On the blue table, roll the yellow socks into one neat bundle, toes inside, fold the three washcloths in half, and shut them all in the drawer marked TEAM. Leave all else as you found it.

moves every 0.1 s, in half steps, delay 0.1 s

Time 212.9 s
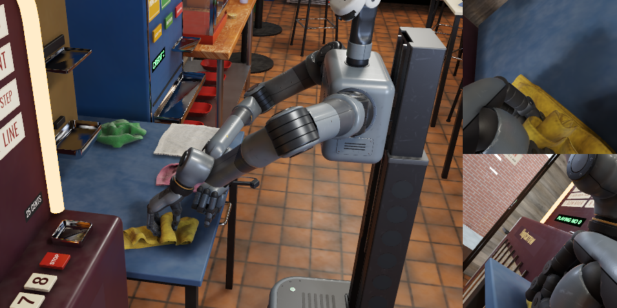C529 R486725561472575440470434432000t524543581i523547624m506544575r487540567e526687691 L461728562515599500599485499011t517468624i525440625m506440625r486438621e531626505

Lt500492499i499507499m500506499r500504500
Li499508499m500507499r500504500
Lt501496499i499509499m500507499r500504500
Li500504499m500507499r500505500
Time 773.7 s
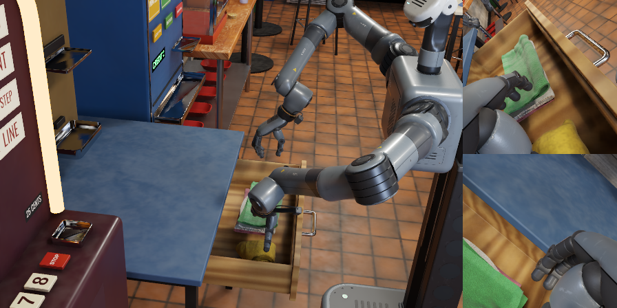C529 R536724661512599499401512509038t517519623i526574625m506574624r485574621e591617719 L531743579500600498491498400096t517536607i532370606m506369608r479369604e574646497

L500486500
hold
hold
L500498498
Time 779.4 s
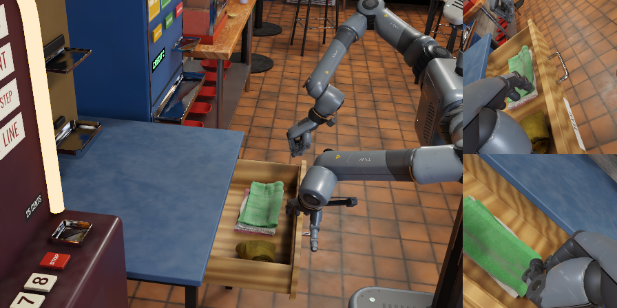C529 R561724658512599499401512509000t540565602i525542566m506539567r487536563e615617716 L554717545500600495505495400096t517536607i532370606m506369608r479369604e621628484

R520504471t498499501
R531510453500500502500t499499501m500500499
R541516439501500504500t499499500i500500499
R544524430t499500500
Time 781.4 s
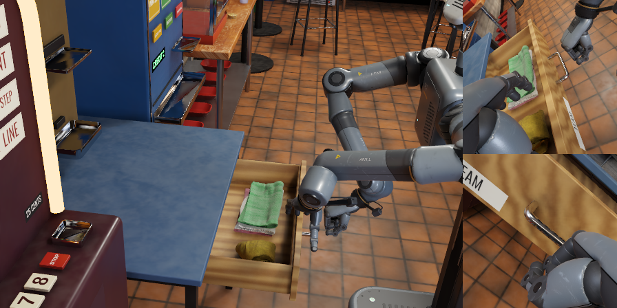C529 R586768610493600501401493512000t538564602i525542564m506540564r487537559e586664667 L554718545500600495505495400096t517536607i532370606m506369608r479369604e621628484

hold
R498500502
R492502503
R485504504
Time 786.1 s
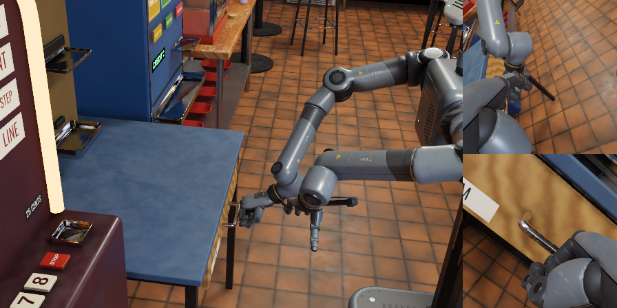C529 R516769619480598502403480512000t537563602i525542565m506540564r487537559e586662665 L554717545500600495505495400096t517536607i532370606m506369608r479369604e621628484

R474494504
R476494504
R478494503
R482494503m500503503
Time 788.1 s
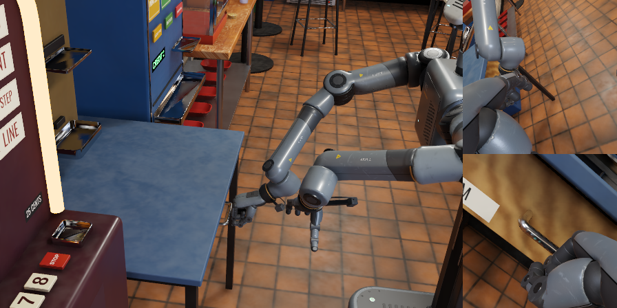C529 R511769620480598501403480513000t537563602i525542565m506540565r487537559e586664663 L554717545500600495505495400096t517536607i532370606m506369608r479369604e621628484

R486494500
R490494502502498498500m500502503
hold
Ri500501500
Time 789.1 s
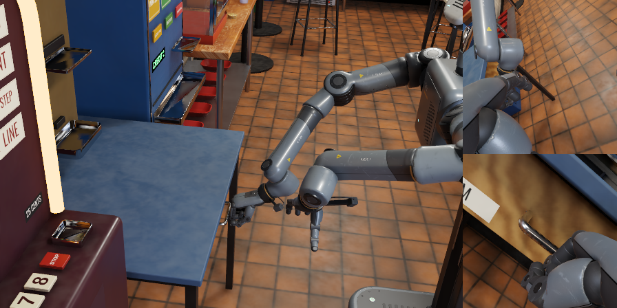C529 R510769620480598502403480512000t537563602i525543564m506541564r487537559e586664662 L554717545500600495505495400096t517536607i532370606m506369608r479369604e621628484

hold
Rm500502504
R488494502
R484494503
Rm500502504
R484496503
Rm500502505
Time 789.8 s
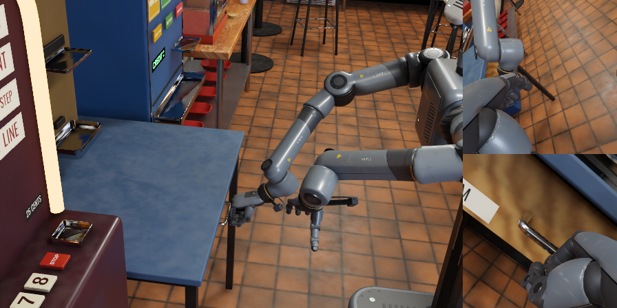C529 R510769620479598501403479513000t537563602i525543564m506540563r487537559e586665662 L554717545500600495505495400096t517536607i532370606m506369608r479369604e621628484

hold
hold
R500494502503498493500m500503506
R518492501503498491500
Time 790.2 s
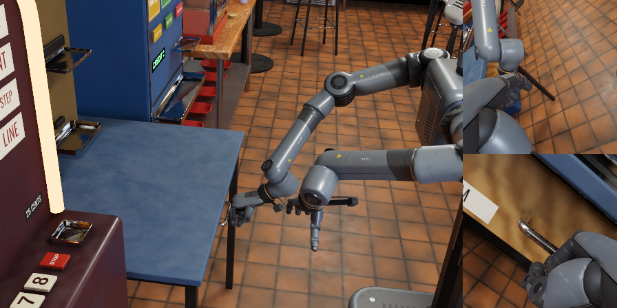C529 R510769620479598501403479513000t537563602i525543564m506540564r487537559e586665662 L554717545500600495505495400096t517536607i532370606m506369608r479369604e621628484

R543490501501498492500m500503504
R563488500500498490500m500501500
R571486503500500490500m500499497
R568482505499500492500m500498496
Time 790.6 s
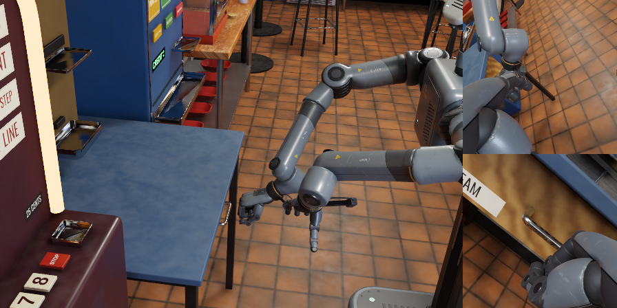C529 R521766620485599502402484512000t537563602i525543564m506542568r487537559e585658668 L554717545500600495505495400096t517536607i532370606m506369608r479369604e621628484

R565478512498500490500
R560472519498500490500m500499498
R557464527500500490500
R556458532500500490500
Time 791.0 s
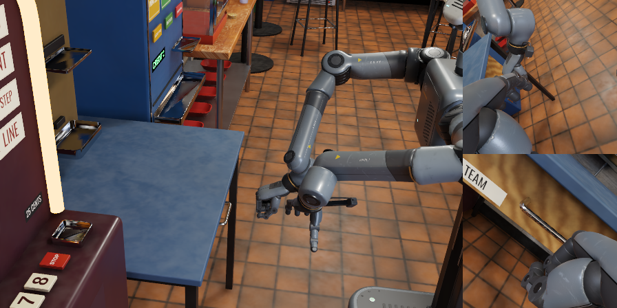C529 R533762623490599501401490512000t537563602i525543564m506541565r487537559e585651675 L554718545500600495505495400096t517536607i532370606m506369608r479369604e621628484

R553454540499500492500
R550450547499500492500
R545442554500500490500
R542438560500500490500
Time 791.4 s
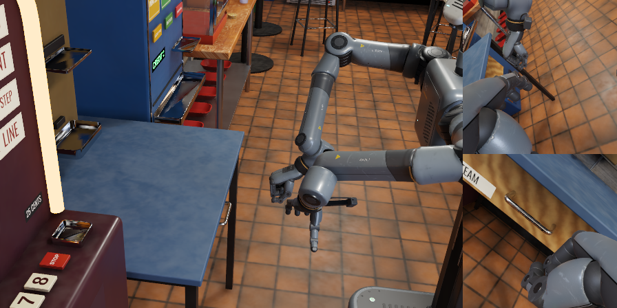C529 R546749634497600500401497512000t537563602i525543564m506541565r487537559e589636689 L554718545500600495505495400096t517536607i532370606m506369608r479369604e621628484

R534438561499500492500
R528442558499500492500
R518452548499500492500
R512466535
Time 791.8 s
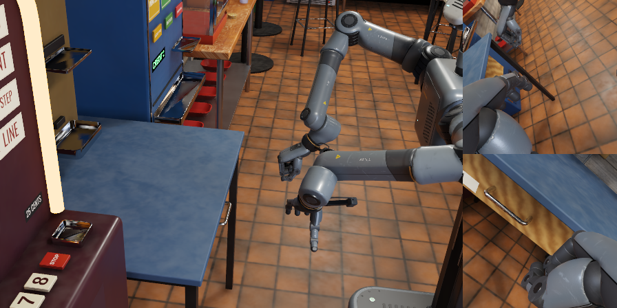C529 R552738645501600499401501512000t537563602i525543564m506541565r487537559e596626698 L554717545500600495505495400096t517536607i532370606m506369608r479369604e621628484

R505482517
R501494506502500498500
hold
hold
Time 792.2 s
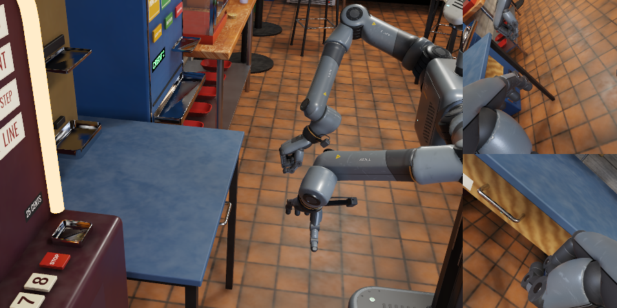C529 R553735648503600500401503512000t537563602i525543564m506541565r487537559e600621702 L554717545500600495505495400096t517536607i532370606m506369608r479369604e621628484

hold
Rt499494505i499495511m500499504r500500501
Rt498478516i499501539m500501523r501496512
Rt491452523i501530558m500526551r500508543
Rt483437515i505567549m500559554r497542560
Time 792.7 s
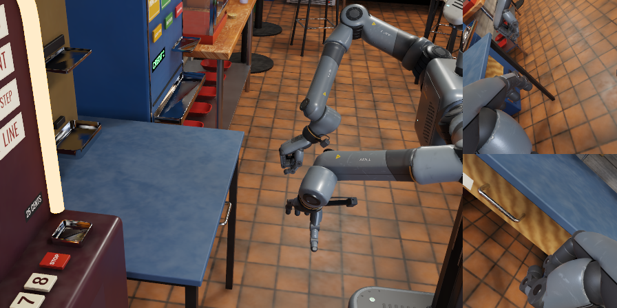C529 R553735648503600500401504512000t537555609i524538575m506539571r487536562e600621702 L554717545500600495505495400096t517536607i532370606m506369608r479369604e621628484

Rt483449505i505559526m500558536r495570548
Rt487467497i503537501m500540511r495563521
Rt493485496i501512497m500520500
Rm500511500r499513498
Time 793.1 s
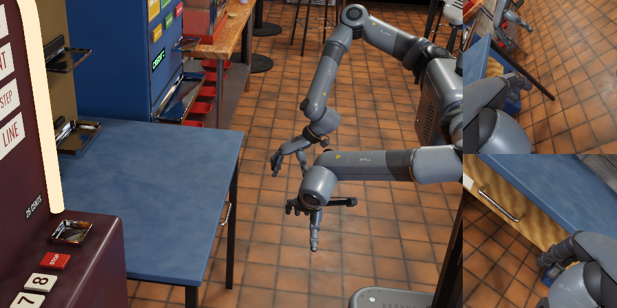C529 R553735648503600500401504512091t519491623i528600626m506598625r483600623e600621702 L554717545500600495505495400096t517536607i532370606m506369608r479369604e621628484

Rm500507499
hold
hold
hold
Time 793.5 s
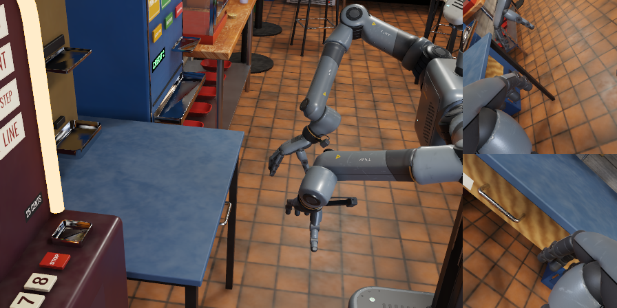C529 R553735648503600500401503512096t517487622i529606624m506607625r482607621e600621702 L554717545500600495505495400096t517536607i532370606m506369608r479369604e621628484

hold
hold
hold
hold
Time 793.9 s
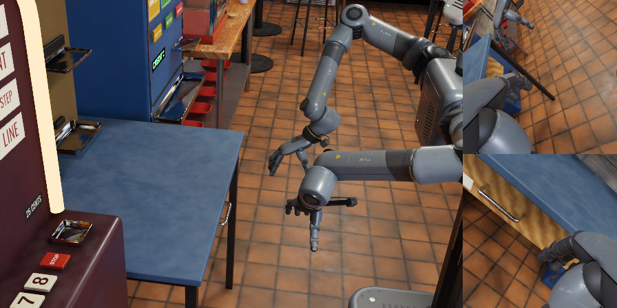C529 R553735648503600500401503512096t517487622i529606624m506607624r482607621e600621702 L554717545500600495505495400096t517536607i532370606m506369608r479369604e621628484

hold
hold
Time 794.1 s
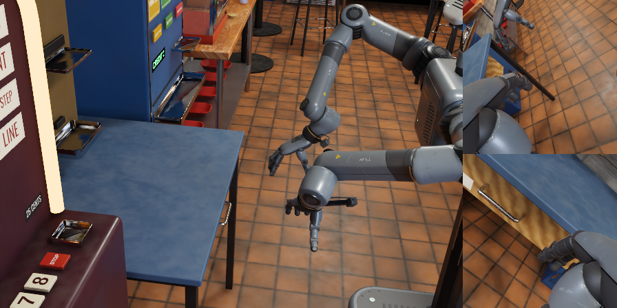C529 R553735648503600500401503512096t517487622i529606624m506607624r482607621e600621702 L554717545500600495505495400096t517536607i532370606m506369608r479369604e621628484

hold
hold
hold
hold
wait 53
done
